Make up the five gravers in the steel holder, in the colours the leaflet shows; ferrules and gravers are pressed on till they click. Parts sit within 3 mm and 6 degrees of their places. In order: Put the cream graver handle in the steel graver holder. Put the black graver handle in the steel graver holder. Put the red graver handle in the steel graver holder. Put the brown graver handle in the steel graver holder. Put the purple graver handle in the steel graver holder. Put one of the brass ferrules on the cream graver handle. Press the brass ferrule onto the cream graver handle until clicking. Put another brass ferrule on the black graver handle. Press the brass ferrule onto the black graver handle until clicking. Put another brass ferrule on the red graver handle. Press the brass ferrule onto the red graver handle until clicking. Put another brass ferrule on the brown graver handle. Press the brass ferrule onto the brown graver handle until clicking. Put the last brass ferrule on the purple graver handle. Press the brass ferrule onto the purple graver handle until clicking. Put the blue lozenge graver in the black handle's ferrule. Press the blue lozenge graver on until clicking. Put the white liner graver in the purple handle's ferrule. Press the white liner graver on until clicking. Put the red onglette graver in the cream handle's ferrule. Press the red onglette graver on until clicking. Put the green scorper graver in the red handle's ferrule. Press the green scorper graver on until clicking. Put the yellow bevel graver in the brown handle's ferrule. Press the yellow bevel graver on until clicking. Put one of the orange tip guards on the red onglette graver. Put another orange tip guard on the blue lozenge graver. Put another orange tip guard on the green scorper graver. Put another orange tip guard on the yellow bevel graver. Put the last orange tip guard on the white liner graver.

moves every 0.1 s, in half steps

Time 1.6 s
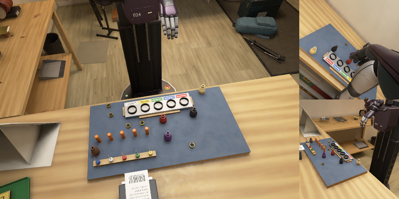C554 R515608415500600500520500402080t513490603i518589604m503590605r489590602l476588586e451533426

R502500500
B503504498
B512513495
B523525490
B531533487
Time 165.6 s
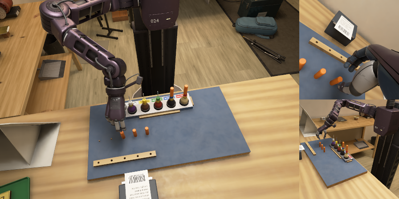C554 R467649334499600498494498400029t512519604i520560605m506560605r492534555l482533550e419582398

R483526491
R496514499
hold
hold
hold
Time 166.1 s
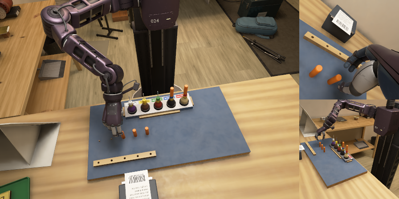C554 R465653333499600498493498400029t512519604i520560605m506560605r492534555l482533550e418586398

R502516498t500505500i500496500m500494500
R501532494
R501538496i500496500m500494499
R502536500t500504500i500496500m500494499
R504526503i500496500m500495500
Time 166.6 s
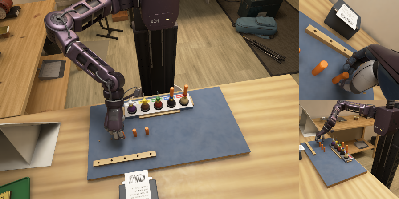C554 R465661332500600498492498400016t513525604i520555605m506552605r492534555l482533550e419590397

R502518502t500503500i500496500m500496500
R502508502t500504500i500496500m500496500
Rt500504500i500496500m500495500
Rt500504500i500496500m500495500
Rt500499500i499495500m499500500
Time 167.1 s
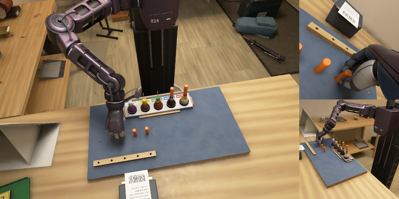C554 R465663332500600498493498400008t513528605i521549605m506547606r492534555l482533550e420591396

Rt500501499i499498500m499499499
Rt500507498i499499499m499497498r500500499l500500499
R502486502t501509498r500500497l500500498
R502472502t501507498m500497499
R509454508i500497499l500500498
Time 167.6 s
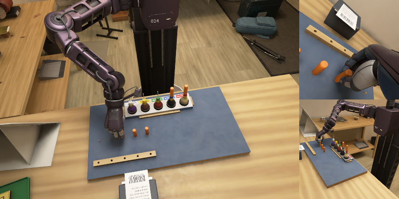C554 R465659332500600498492498400006t513529604i520550605m505547605r492534553l482533548e419590397

R519440518500498500500t500505499r500500498l500500498e494464509
R535430533
R550428548500498500500i499497499r500501498l500501498
R559430555500496500500t500506498m500496498
R563436558t500507498i499497499r500501498
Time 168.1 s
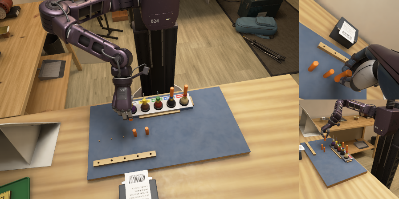C554 R476642342500600497495497400006t513529605i520549605m505546605r492535550l482534546e419581399

R566440561l500501499e523458494
R570444563502498500500t500508498e532452492
R571448566502496500500r499501499l500500499e544436494
R571454566e555422498
R564466560500498500500e559428500
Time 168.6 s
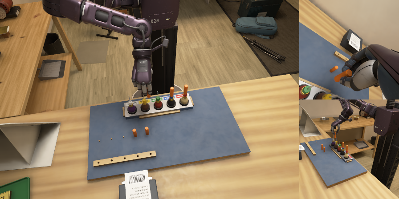C554 R493628358500600497497497400006t513529605i520549605m505546605r491536549l481534544e429566397

R556480551500498500500e555442502
R538498535e541466497
R523508520502498500500t500505498m500497499
R510510510r500499500
R503504505500498500500i500498499r500499501l501500501
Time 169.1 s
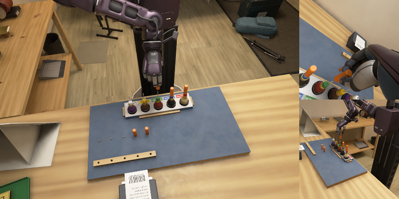C554 R500629365500600498498498400006t513529604i520549605m505546605r491535549l481534544e438558396

hold
hold
R502510500
R500522498
R500528498
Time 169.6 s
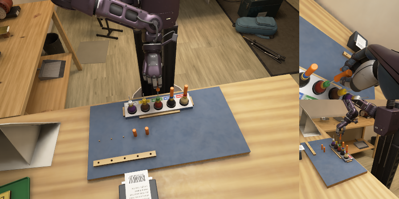C554 R500631364500600498498498400006t513529604i520549605m505546605r491535550l482534545e438560395

R500530500498500500500
R502534502
R502536502
R502530502
R502524502
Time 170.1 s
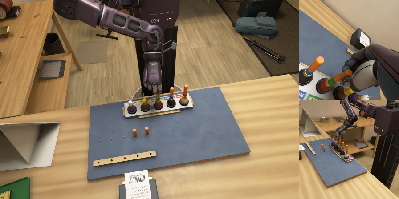C554 R500640364500600497499497400006t513529604i520549605m505546605r491535550l482534545e439565392

R502518502
R502510500e502500498
R502504500
hold
hold
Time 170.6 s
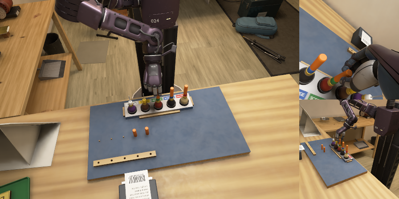C554 R500642364500600497498497400006t513529604i520549605m505546605r491535550l482534545e440566391

R502498502t500504499i499499500
R502496502t500501500i500499500m500499500
Rt500499500i500501500m500501500
R502494502t500497500i500503500m500503500
R502484502t500495500i500505500m500505500
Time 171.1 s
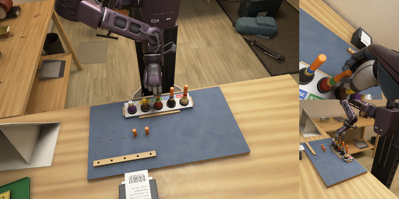C554 R500641364500600497498497400011t513526604i520552605m505548605r491535550l482534545e440566391

R500472500t500490500i500510500m500514500r500500502l500499502
R497456495500502500500t500493500i500507500m500511500r500500503l500499503
R489448484500504500500l500499503
R469470460
R451502436500504500500i500501500r500500502l500500501e459512513
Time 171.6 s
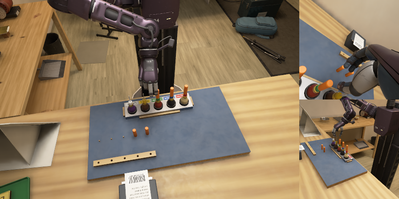C554 R495632358500600497496497400028t513519604i520559605m505560605r491535553l482533548e435562395

R442528427l501500501e465530504
R446542427500504500500e464554496
R451552432500504502500l501500501e465572490
R452558437500504502500r500499501l500500501e471574491
R459556446498504500500e485552493
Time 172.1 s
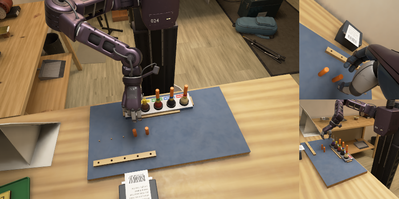C554 R481645340500600498493498400029t513519604i520560605m505560605r491534555l482533550e427576394

R467552457498504500500e495538493
R480540474
R490530488500504502500
R496514497
hold
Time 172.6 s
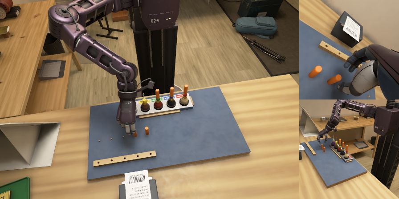C554 R476653334499600498490498401029t513519604i520560605m505560605r491534555l482533550e427582393

hold
R502516498t500505500i500496500m500495500
R501532494
R501538496t500505500i500496500m500495500
R500536500t500504500i500496500m500495500
